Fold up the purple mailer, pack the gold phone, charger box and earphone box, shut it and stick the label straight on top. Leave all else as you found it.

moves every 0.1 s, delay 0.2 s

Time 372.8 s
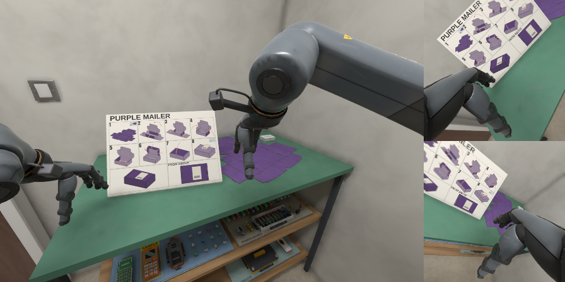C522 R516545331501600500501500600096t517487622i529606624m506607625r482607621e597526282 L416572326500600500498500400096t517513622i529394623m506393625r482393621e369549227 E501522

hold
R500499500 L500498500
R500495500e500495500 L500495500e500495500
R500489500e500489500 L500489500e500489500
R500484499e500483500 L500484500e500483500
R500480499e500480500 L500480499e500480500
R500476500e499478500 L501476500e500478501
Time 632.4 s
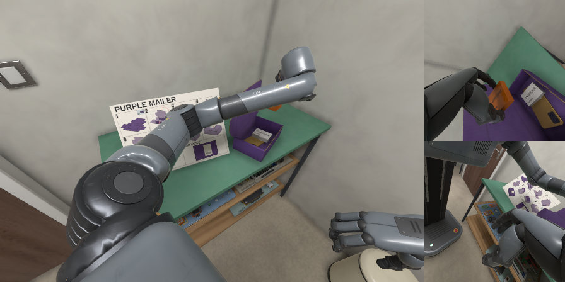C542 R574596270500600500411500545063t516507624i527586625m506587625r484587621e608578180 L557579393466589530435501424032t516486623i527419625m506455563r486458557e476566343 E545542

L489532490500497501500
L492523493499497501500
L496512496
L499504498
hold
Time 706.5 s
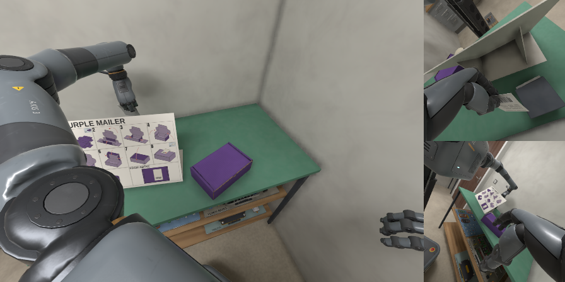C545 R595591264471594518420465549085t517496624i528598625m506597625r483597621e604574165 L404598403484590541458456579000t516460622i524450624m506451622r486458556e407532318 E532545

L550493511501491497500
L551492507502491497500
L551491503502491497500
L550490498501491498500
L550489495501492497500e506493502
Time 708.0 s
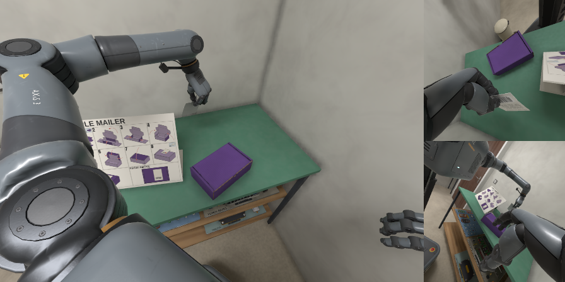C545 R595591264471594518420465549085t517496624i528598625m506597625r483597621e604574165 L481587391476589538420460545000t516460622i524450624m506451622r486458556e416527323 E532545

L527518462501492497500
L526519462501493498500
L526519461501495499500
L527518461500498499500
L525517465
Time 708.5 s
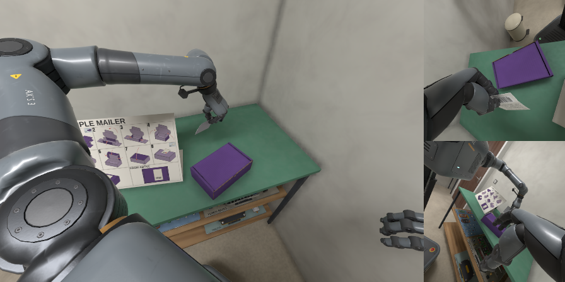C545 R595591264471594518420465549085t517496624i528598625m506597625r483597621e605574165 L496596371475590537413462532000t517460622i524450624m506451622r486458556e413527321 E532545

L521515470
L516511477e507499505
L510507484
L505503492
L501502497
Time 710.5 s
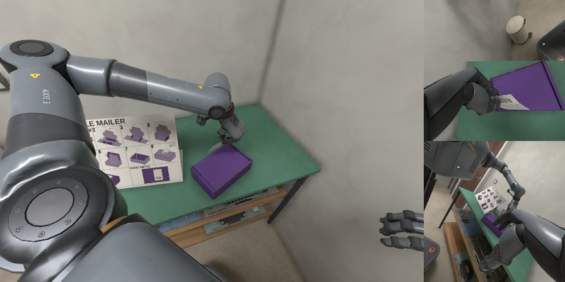C545 R595591264471594518420465549085t517496624i528598625m506597625r483597621e604574165 L508604353475590536413463532000t516461623i524451624m506450622r486458556e417528324 E532545

L501522496502498498500
L501522497501498497500
L503524495496499494500
L506526493491500491500
L506527493487500489500i500503499m500500499
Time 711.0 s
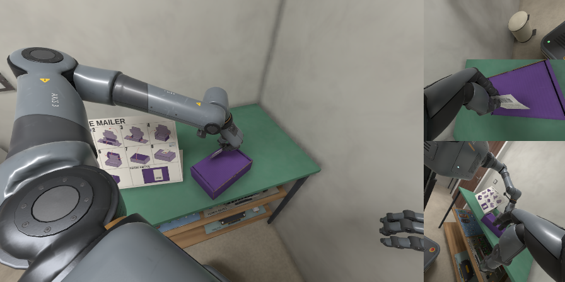C545 R595591264471594518420465549085t517496624i528598625m506597625r483597621e604574165 L509614352478590536410466528000t516461623i524450624m506451622r486458556e417531325 E532545

L506525494486500488500t502497499i500501499m500499500r500500501
L504519495486500487500
L502513497486500487500r500500502
L500509499486500488500m500501500
L500506500488501489500
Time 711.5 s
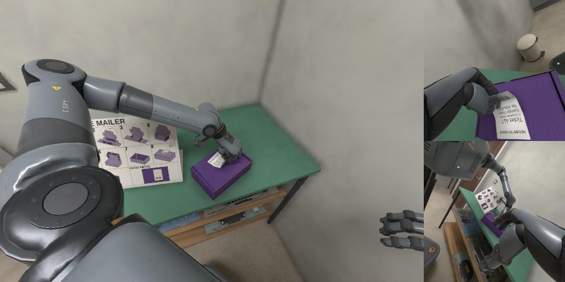C545 R595591264471594518420465549085t517496624i528598625m506597625r483597621e604574165 L513626347498599513406493533000t516462623i524450624m506447623r486458557e417537326 E532545

L500503500493500493500
L500500500497500498500e502499501
hold
hold
L500501498500505500500
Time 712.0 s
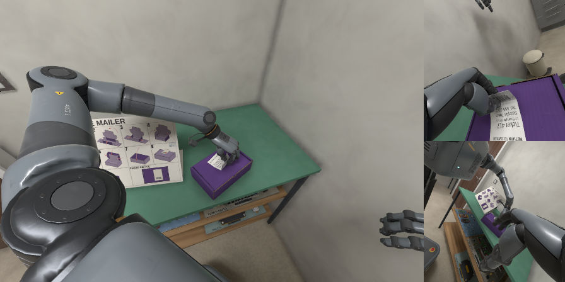C545 R595591264471594518420465549085t517496624i528598625m506597625r483597621e605574165 L513628347510599500406510533000t516462623i524450624m506447623r487458558e416540326 E532545

L499501498500510500500t501499500i500502500r500501501
L499501497500512500500r500501502
L499501497500512500500
L499502497500512500500
L499501498500510500500t501497499r500500501
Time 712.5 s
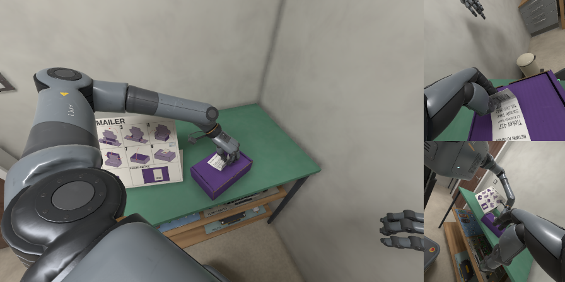C545 R595591264471594518420465549085t517496624i528598625m506597625r483597621e604574165 L513628346510599498412510546000t516463623i524450625m506448623r487459560e418541327 E532545

L500500498500506500500
hold
hold
Lr500500501
R498501503t500502500i500498500m500498500r500496500
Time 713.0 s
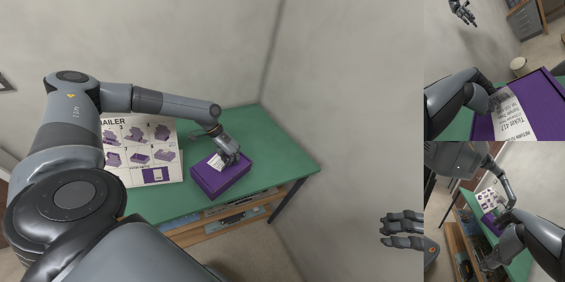C545 R595591264471594518420465549085t517496624i528598625m506597625r483597621e604574165 L513629346510599497418510556000t516463623i524450625m506448623r487459561e420543329 E532545

R489505518499501502500t500508500i499492500m500492500r501491500 Lt501498500m500500501
R479510534498502504500t500511500i499489500m500488500r501487500
R474512542498503505500t500510500i499489500m500488500r501487500
R473513544498504506500t500510500i499489500m500488500r501488500
R473513543498503506500t500510500i499489500m500488500r501488500e511509533
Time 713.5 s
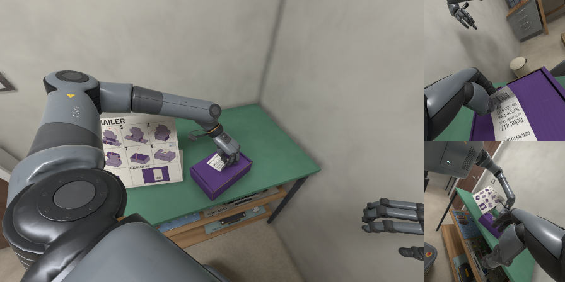C545 R589594274467593517422463551068t517504624i527589625m506588625r484587621e607574170 L513629346510599497418510556000t516463624i524450625m506448624r487459562e420543329 E532545

R473513543499503506500t500510500i499489500m500493500r500495500 L500500500
R473513543499504505500t500509500i500495500m500494500r500495500
R473513543498504505500t500498500m500499500
R473513543498503505500t500507499i500494499m500495499
R473513543499503506500t500501500i500498500m500499500
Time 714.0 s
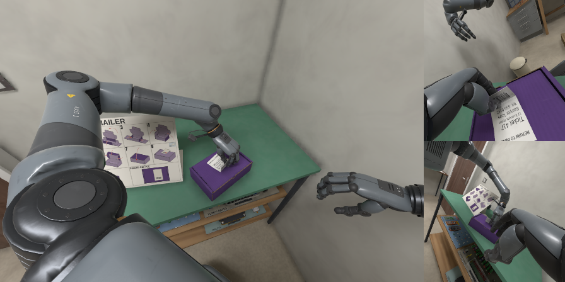C545 R575601296458590515430458557041t517517624i526575625m506575625r485575621e612580188 L513629346510599497418510556000t517463624i524450625m506448624r487459562e420543329 E532545

R473513543499504506500t500505499i500497499m500498499
R473513543499504505500t500501500i500501500m500501500
R473513543498503505500i500501500e490511540
R473513543498503505500e488510540
R473514543498504505500e485510539
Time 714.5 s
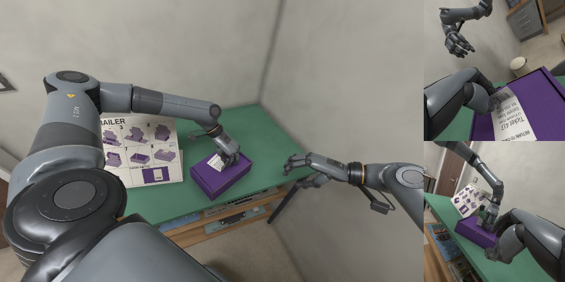C545 R561607319450585514438453563036t517520623i526572624m506573624r485573621e610589210 L513629346510599497418510556000t517463624i524450625m506448624r487459562e420543329 E532545

R473514543499504506500e482509538
R473513543499504506500
R473514543498504505500
R472516542498503505500
R472517540499503505500
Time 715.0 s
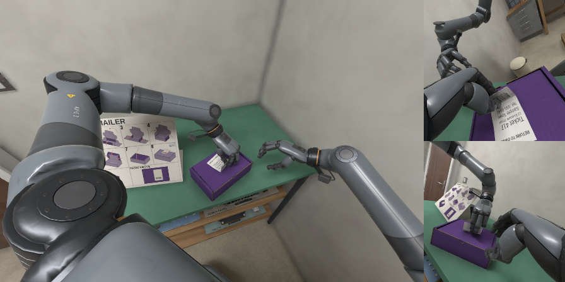C545 R546614342442580513446450568036t517520624i526573625m506574624r485573621e601594231 L513629346510599497418510556000t517463624i524450625m506448624r487459562e420543329 E532545

R474519532499504506500
R477521524498504506500
R484519515498504505500
R489515508498503505500
R495509503
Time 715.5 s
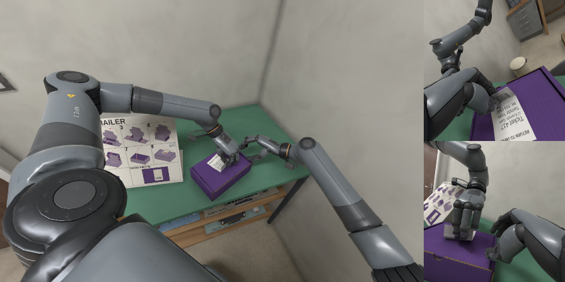C545 R533624359434574513456448573036t517520624i526573625m506574624r485573621e587596248 L513629346510599497418510556000t517463624i524450625m506448624r487459562e420543329 E532545

R498503500500501501500
hold
hold
R501500500
R501502500
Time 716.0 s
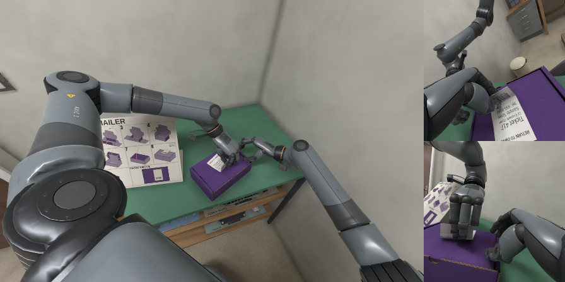C545 R531627360432572514459447574036t517520624i526573625m506574624r485573621e583598250 L513629346510599497418510556000t517463624i524450625m506448624r487459562e420543329 E532545

R500504500
R500505500
R500505500
R499505500t499498500
hold
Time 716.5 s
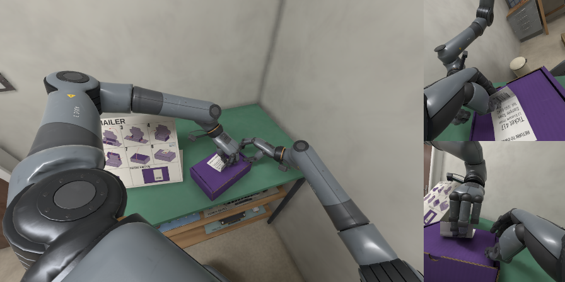C545 R531628360432572514459447574034t518522623i526573625m506574624r485573621e582598250 L513629346510599497418510556000t517463624i524450625m506448624r487459562e420543329 E532545

R498505500t498496500
Rt497495501
hold
Rt496494501
Rt496493501
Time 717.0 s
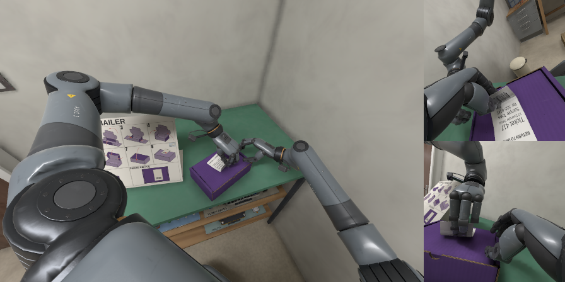C545 R531629360432572514459447575033t519523623i526573625m506574624r485573621e582598250 L513629346510599497418510556000t517463624i524450625m506448624r487459562e420543329 E532545

hold
Rt496492501 L500500501t501495499i500504499m500501499
Rt495492501 L500497501500500501500t501491497i499506498m500503498r500500499
Rt495491501 L500494502500500503500t501490497i499507497m500504498r500500497
L500493502501499504500t502489497
Rt495491501 L500493502501499503500i499507497
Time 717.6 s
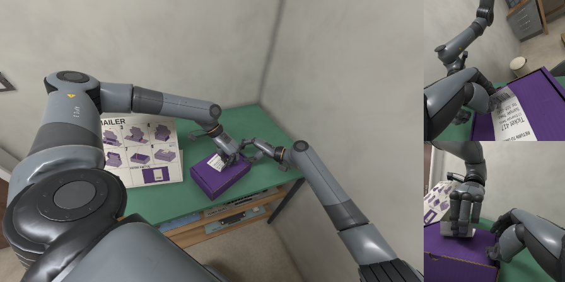C545 R531629361432572514459447575034t518523623i526573625m506574624r485573621e582598250 L513629346509600497418509556000t517463624i524450625m506449624r487459562e420543329 E532545

L500493503501500503500t502492498m500501500r500499498
Rt495490500 L499494503502500503500t501493498r500499498
R499506501 L499494503503500504500t501492497
Rt496490500 L499494503503500504500t501491497m500502499
R499505500 L499495503503500503500t502490497i499508497
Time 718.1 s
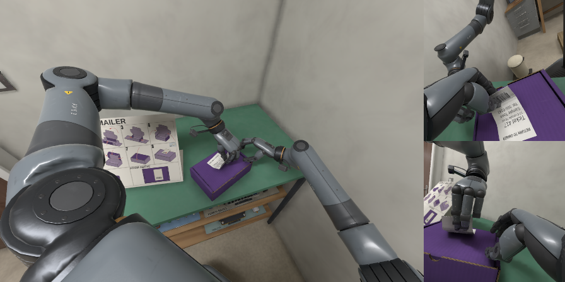C545 R531628361432572514459447575035t517522624i526573625m506574624r485573621e583598250 L512625347503600500417502555000t517462624i524450625m506450624r487458558e420541329 E532545

Rt496490501 L498497504503500503500
L497497504503500504500t502492498i500506498
L497497503503500504500t501494498i500505498m500501499
R500506500 L498498502
hold
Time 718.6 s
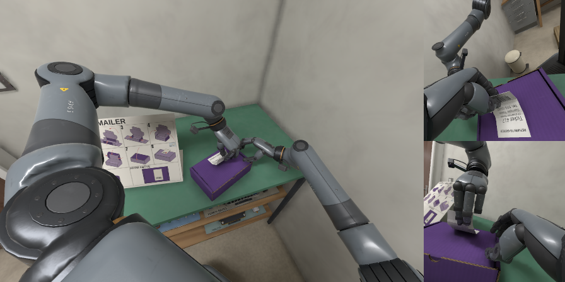C545 R531628361432572514459447575036t517521624i526573625m506574624r485573621e582598250 L511623348496600506417494555000t516462624i524451624m506449624r486458557e420538329 E532545

Lt502494498m500502499
Rt496489500
hold
hold
L501501501
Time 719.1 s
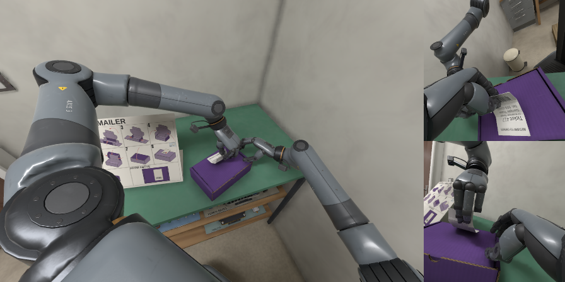C545 R531628361432572514459447574036t517521624i526573625m506574624r485573621e582598250 L510622349494600507417491555000t516462623i524451624m506449623r486458557e420538329 E532545

hold
hold
L500501501
hold
hold
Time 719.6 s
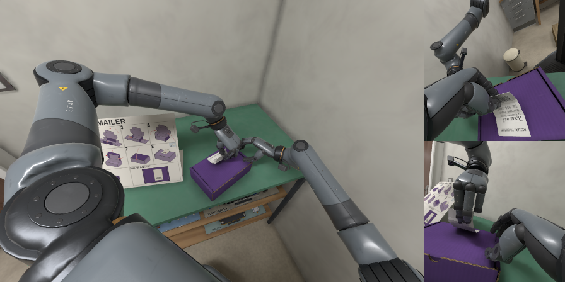C545 R531628361432572514459447574036t517521623i526573625m506574624r485573621e582598250 L510622349494600507417491555000t516462623i524451624m506449623r486458557e420538329 E532545

L501501500500498500500
L501500499500496500500
L500500499500495500500
Rt496489501 L500500499500495500500
hold
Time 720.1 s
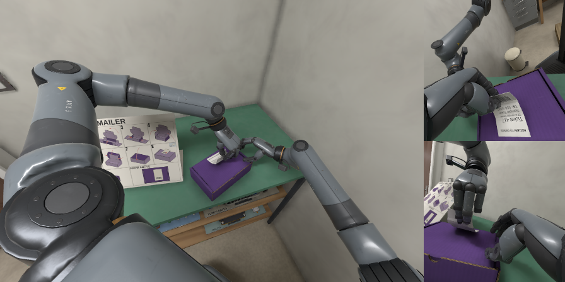C545 R531628361432572514459447574036t517521623i526573625m506574624r485573621e582598250 L510622348494600507415491552000t516462623i524451624m506449623r486458557e420538328 E532545

hold
L501501501499499500500
hold
Rt496488500 L500501501500500500500
hold
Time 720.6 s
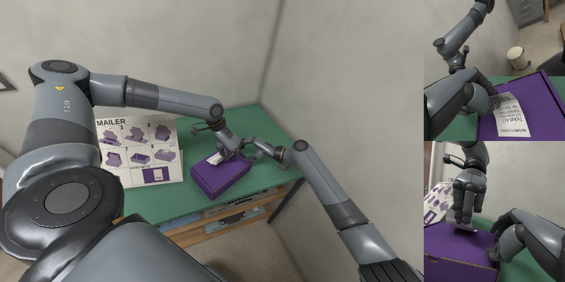C545 R531628361432572514459447574036t517521624i526573625m506574624r485573621e582598250 L510622348494600506413491548000t516462623i524451624m506449623r486458557e419537328 E532545

L500501500
L501504499500500498500
R500505499 L502507498499500497500
L502509498497500496500
R500506500 L502509499496500495500
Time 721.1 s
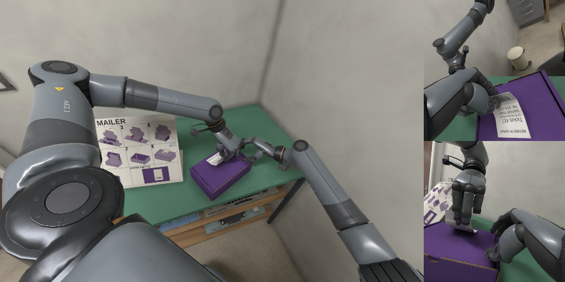C545 R531628361432572514459447574036t517520624i526573625m506574624r485573621e582598250 L510623347496600507413493548000t516462623i524451624m506449623r486458557e419538328 E532545

L501509500494500495500e501503501
L500509500493500494500
L500508501493500494500
L500507501495500495500
Rt496489500 L500504501497500498500
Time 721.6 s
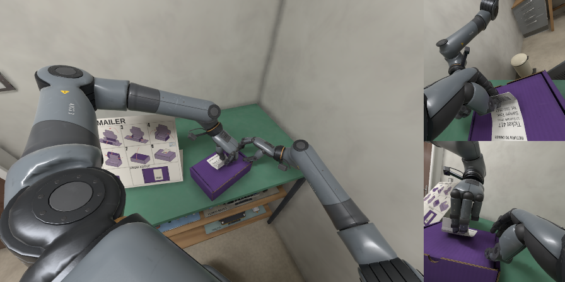C545 R531628361432572514459447574037t517520624i526573625m506574624r485573621e582598250 L511628346505600497413506548000t517462623i524451624m506449623r486458557e419540328 E532545

hold
hold
L501501500t501495499i500504499
L502501500t500498500i500501500m500501500
Rt496490500 L502500500499500499500t500501500i500499500m500499500
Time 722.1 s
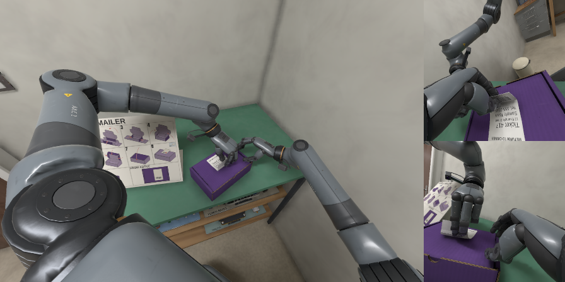C545 R531628361432572514459447574037t517520623i526573625m506574624r485573621e582598250 L511629346508599493413510548000t517462623i524451624m506449623r486458557e419542329 E532545

L503499500498500498500t500501500i500498500m500498500
L503500501497500497500t500502500i500494501m500498500
L502502502496500497500t501501499i500495500m500497500
L501502503496500497500t501504499i501489501m500493500r500501501
L501502503497500497500t501508499i502482499m500491500r500501505
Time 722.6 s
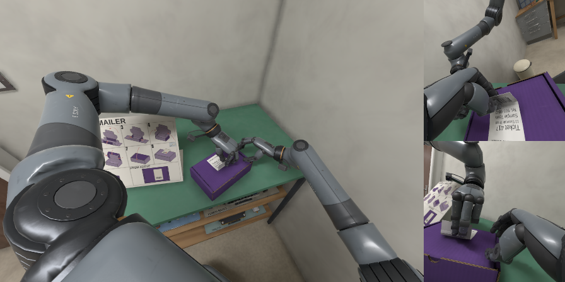C545 R531628361432572514459447574037t516520623i526573625m506574624r485573621e583598250 L512629346511599490413514548000t516466624i523453624m506447624r486458557e420543329 E532545

Rt497491500 L501502503t500506500i502480499m500492501r500502506
L501502504t500502500i502482499r500502506
Rt498491501 Lt500501501i501488500r500501505
Lt500498500i500496501m500501500r500500504
R500505499t497491501 Lt501494499i500503501m500503499r500499501
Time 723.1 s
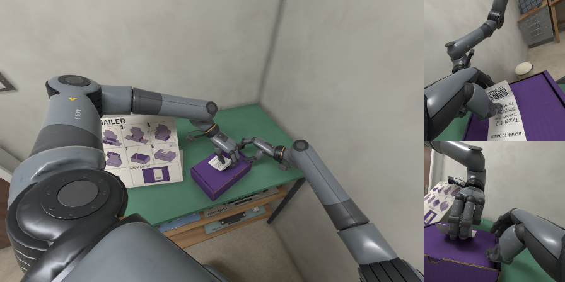C545 R531628361432572514459447574037t517520623i526573625m506574624r485573621e582598250 L512630347514598487414519547020t517471623i526431622m506437624r487460563e419545329 E532545

Rt497491501 Lt500496499i500504501m500502499r500500498
Rt497491501 Li500504501r500500497
Lt500498500r500500497
Lt500497500i500502500m500501500r500500497
L499500500t500496499i500502499m500502499r500500497
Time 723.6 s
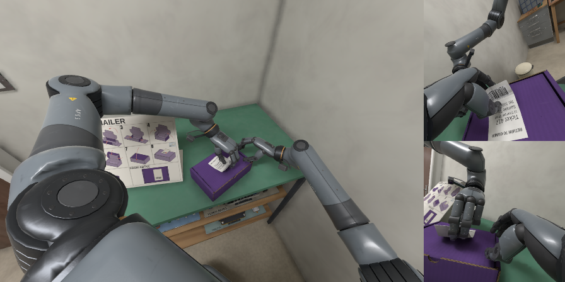C545 R531628361432572514459447574036t517521624i526573625m506574624r485573621e582598250 L512630347514598487414519547014t517467622i525432624m506439624r487460563e419545329 E532545

Lt500496499i500503499r500500497
Rt497491500 Lt500506501i500503501m500497501r500500505
Lt500507502m500496502
Lm500495502
Li500502500
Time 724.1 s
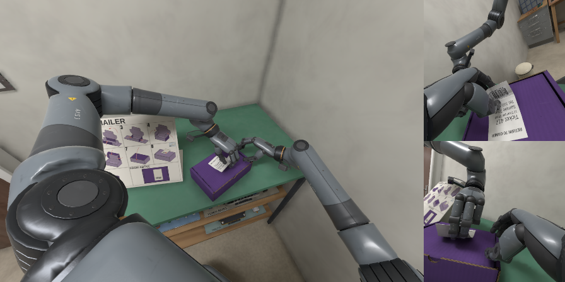C545 R531628361432572514459447574036t517521624i526573625m506574624r485573621e582598250 L512630347514598487414519547011t517465622i525435624m506439624r487460563e419545329 E532545

Lm500495501r500500501
L500500499501501501500t500495500m500499501
L501499498502501502500t500494500m500501500
L502498498504500504500t500494500m500501500
L502498498505500505500t500495500m500501499
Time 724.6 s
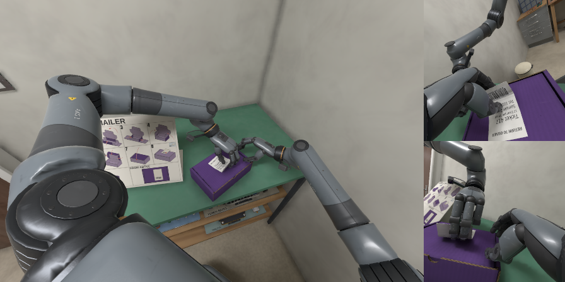C545 R531628361432572514459447575036t517521623i526573625m506574624r485573621e582598250 L512630346513598488414517548016t517468624i525437625m506435625r487460567e419545329 E532545

L502498499505500504500t500495500
L502499499504500503500t500495500
R499506500 L503499500t500498500i500501500m500501500
L502499500501500501500t500497498i500503499m500503499r500500499
Lt500494497i500504499m500503499r500500497
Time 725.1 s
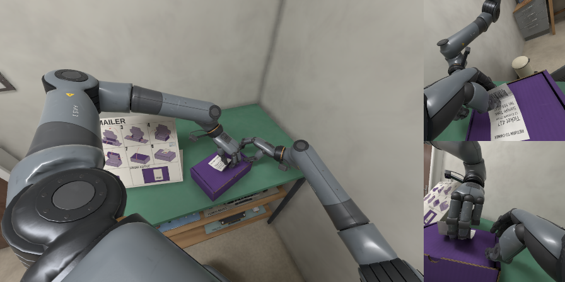C545 R531628361432572514459447574036t517521623i526573625m506574624r485573621e582598250 L513629346506600495413508549007t517460624i525437625m506436625r487460567e420542329 E532545

Lt500497498i500502499m500501499
Lt500497499i500502500m500501500r500500497
R499506499 Lt501498500m500501500r500500497
Lr500500497
L500500500501500500500
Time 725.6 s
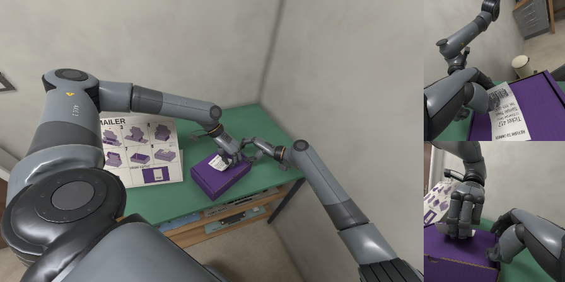C545 R531628361432572514459447575036t517521623i526573625m506574624r485573621e582598250 L513629346506600496413507549002t517458622i525440624m506439624r487460563e420542329 E532545

L500497501503500502500t501497499i500501499m500502499r500499498
Rt496491501 L499493501504500503500t500496498i500502499r500499498
L499491501505500504500m500502499r500499498
L499491501505500504500t500496499r500499498
L498492502505500504500r500499498
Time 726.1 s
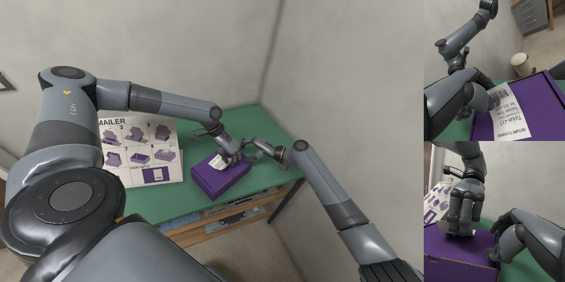C545 R531628361432572514459447574036t517521623i526573625m506574624r485573621e583598250 L512627346503600500413502549000t517457622i525442623m506441623r487459560e420541329 E532545

L497493503504500504500t501499500
L497495503504500504500i500502500e501492499
L498497502503500503500
hold
R499505500 L499500501
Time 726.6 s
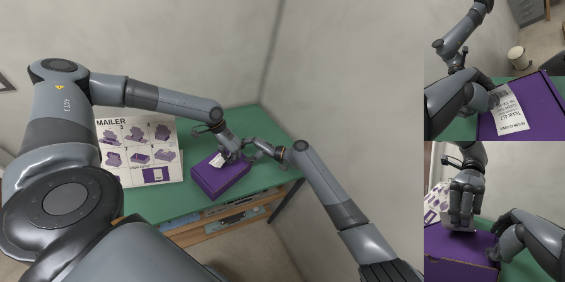C545 R531628361432572514459447574036t517521623i526573625m506574624r485573621e583598250 L511623347495600509413492549000t517456622i525442624m506441623r487458557e419537328 E532545

hold
R499506500
Rt497490500 L500500502499501501500
L498500503497504502500
R499505500 L497500503495506502500
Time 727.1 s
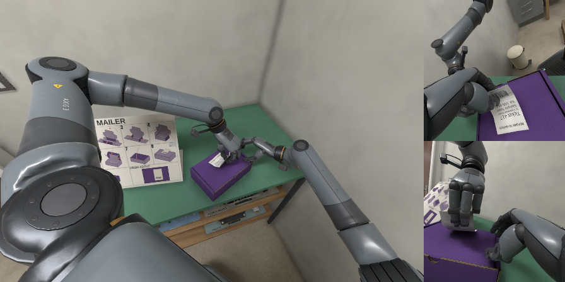C545 R531628361432572514459447574036t517521624i526573625m506574624r485573621e583598250 L511622347495599509413491549000t517456622i524443624m506441623r487458557e419536328 E532545

L497501503494507503500
R500506500 L497500503495506503500
R500506499t498491501 L498500501497504501500t500499500
hold
Li500502499
